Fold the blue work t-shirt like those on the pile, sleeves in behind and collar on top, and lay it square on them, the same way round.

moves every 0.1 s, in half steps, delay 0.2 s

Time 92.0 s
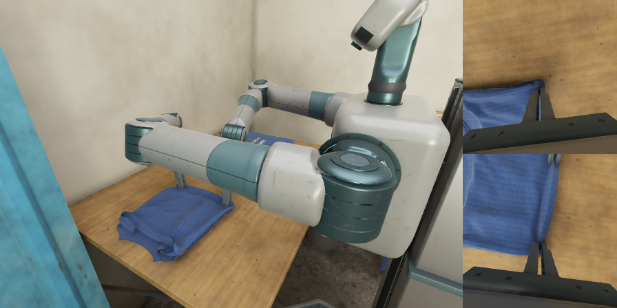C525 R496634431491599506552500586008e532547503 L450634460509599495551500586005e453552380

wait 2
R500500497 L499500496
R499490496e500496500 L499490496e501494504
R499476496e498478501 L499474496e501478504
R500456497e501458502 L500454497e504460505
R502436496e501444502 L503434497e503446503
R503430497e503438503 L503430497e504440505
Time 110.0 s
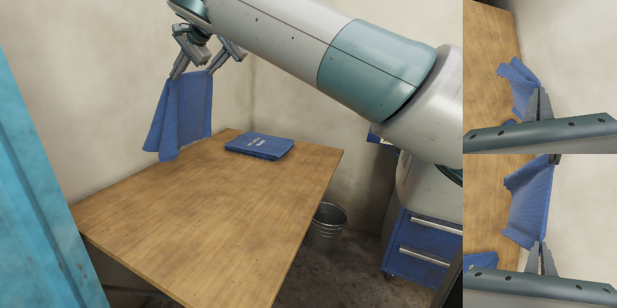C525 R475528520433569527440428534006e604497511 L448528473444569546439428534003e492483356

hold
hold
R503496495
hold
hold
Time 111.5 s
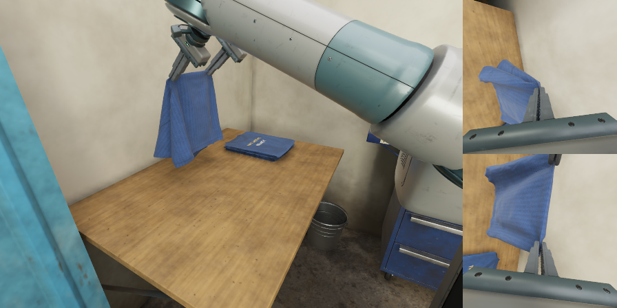C525 R475528519433569527440428534006e604497511 L448528474444569546439428534003e492483356

hold
hold
hold
hold
hold
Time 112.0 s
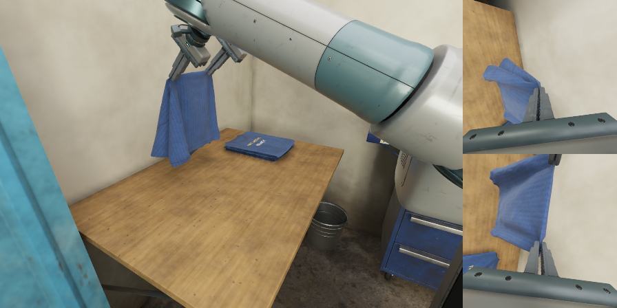C525 R475528519433569527440428534006e604497511 L448528474444569546439428534003e492483356

hold
hold
hold
hold
hold
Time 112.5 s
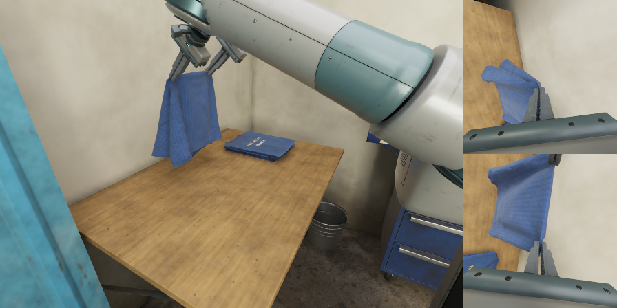C525 R475528519433569527440428534006e604497511 L448528474444569546439428534003e492483356

hold
hold
hold
hold
hold
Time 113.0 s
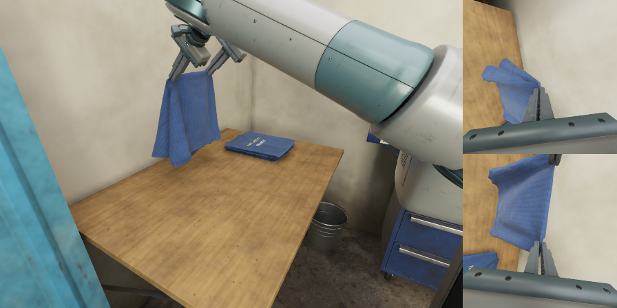C525 R475528519433569527440428534006e604497511 L448528474444569546439428534003e492483356

hold
hold
hold
B500498500
B500490500
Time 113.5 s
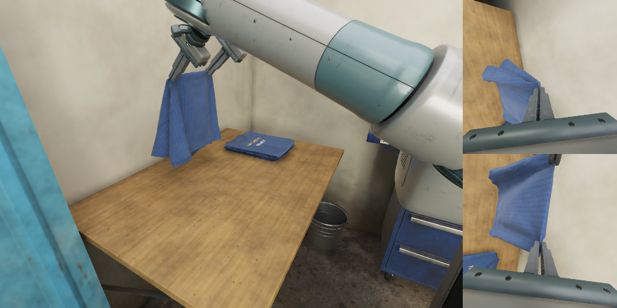C525 R475528519433569527440428534006e604497511 L448528474444569546439428534003e492483356

B500477500
R505498503 B500463500
B500452500
B500443500
B500438500
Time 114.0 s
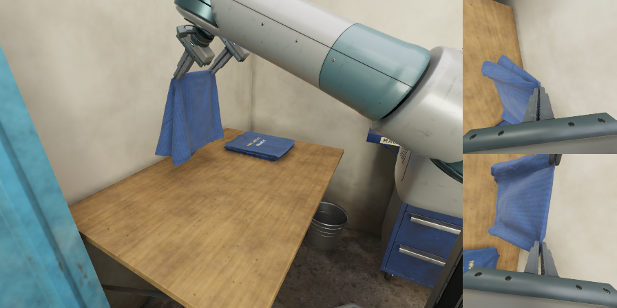C525 R481528530433569528440428534006e610497522 L454528484445569547439428533003e499483368

B500437500
B500440500
B500446500
B500455500
B500466500
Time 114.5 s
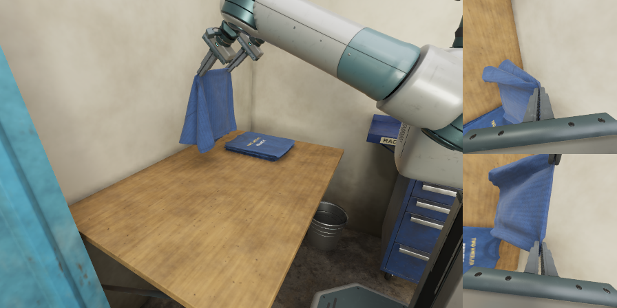C525 R498528558433569527440428535006e626497549 L471528512444569546439428534003e515483394

B500479500
hold
hold
hold
hold
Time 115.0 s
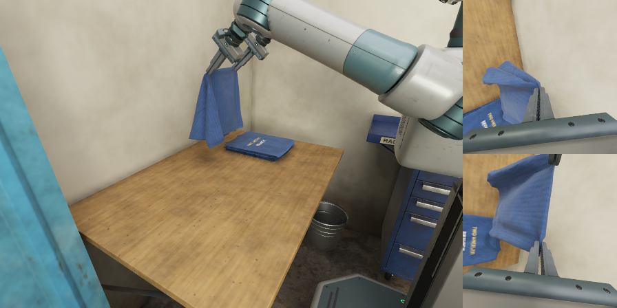C525 R503528566433569527440428534006e631497557 L475528520444569546439428534003e520483402

hold
hold
hold
hold
hold
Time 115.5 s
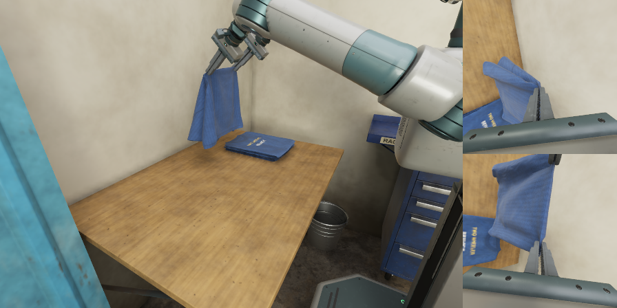C525 R503528566433569527440428535006e631497557 L476528520444569546439428534003e520483403

hold
hold
hold
hold
hold
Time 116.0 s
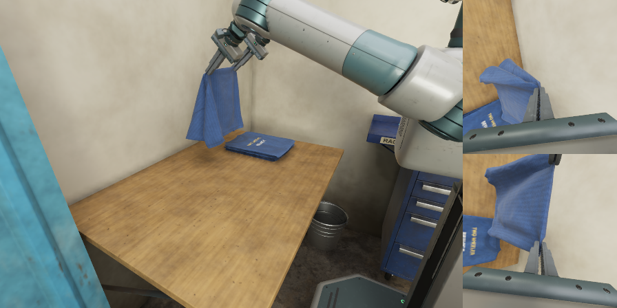C525 R503528566433569527440428534006e631497557 L475528520444569546439428534003e520483403

hold
hold
hold
hold
hold
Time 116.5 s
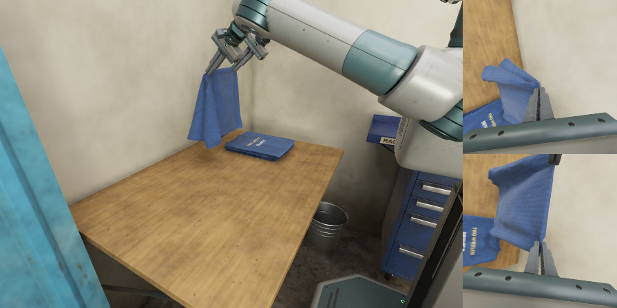C525 R503528566433569527440428534006e631497557 L475528520444569546439428534003e520483403

hold
hold
hold
hold
hold
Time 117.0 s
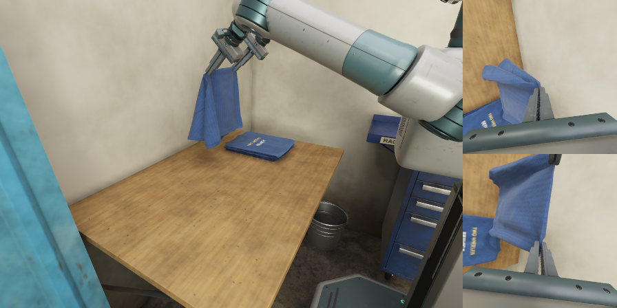C525 R503528566433569527440428534006e631497557 L475528520444569546439428534003e520483403

hold
hold
hold
hold
hold
